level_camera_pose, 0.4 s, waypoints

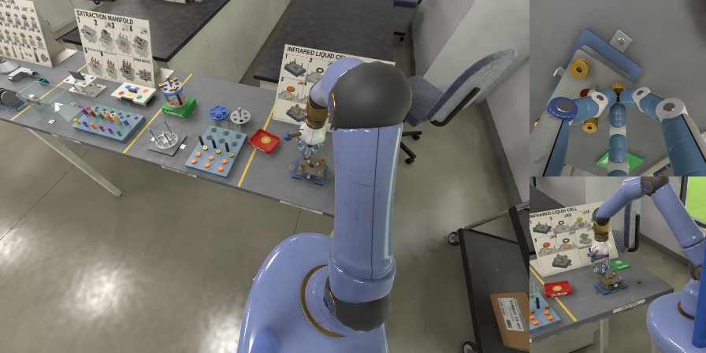R 156 620 490, 0 100 0, 22 1 98, 5, tips 0 -10 147, 9 6 147, -9 5 147. Base. Camera 702, 0 85 53, 100 0 0
R539655372500600500522501598005t500500500i500500500m500500500 B500500500

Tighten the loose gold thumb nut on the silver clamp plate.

R539655372499600499433500575005
